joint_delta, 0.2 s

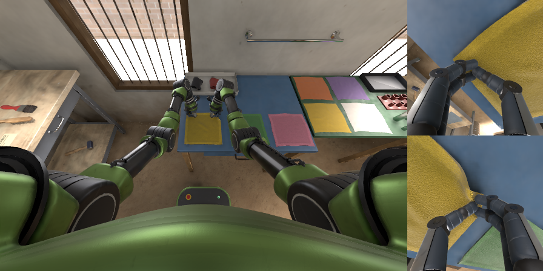R joints -10 38 54 29 -108 63, 649 -86 796, 9 -9 -99, 66 -74 13, 0, tips 0 -5 141, 12 8 145, -12 5 144. L joints -10 38 53 28 -107 62, 651 90 795, 9 10 -99, -66 -74 -13, 0, tips 0 4 142, 12 -4 144, -12 -4 144. Torso joints 589. Base. Head 0 63. Camera 98 0 1575, 45 0 -89, 0 -100 0

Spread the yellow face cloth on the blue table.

R495495518487491501500t500505499i500494498m500497499 L495492525488488503500t500503504i500500502m500501502 B500500500 E501500
